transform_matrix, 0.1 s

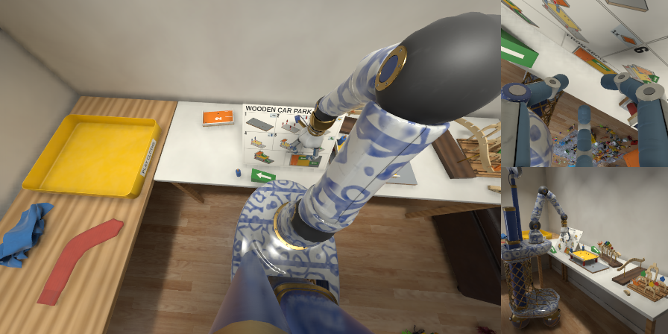R 362 -46 158, 0 -1 -100, 9 -100 0, 46, tips 0 -31 146, 27 16 146, -27 15 146. Base. Camera -1 155 785, 40 3 -92, 7 -100 0
matrix: 0.996 0.087 -0.004 0.362 0.087 -0.996 -0.005 -0.046 -0.005 0.005 -1.000 0.158; gripper: 0.046; thumb: 0.000 -0.031 0.146; index: 0.027 0.016 0.146; middle: -0.027 0.015 0.146
base: 0.000 0.000 0.000

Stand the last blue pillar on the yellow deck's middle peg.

matrix: 0.989 0.148 -0.005 0.360 0.148 -0.989 0.003 0.010 -0.004 -0.004 -1.000 0.155
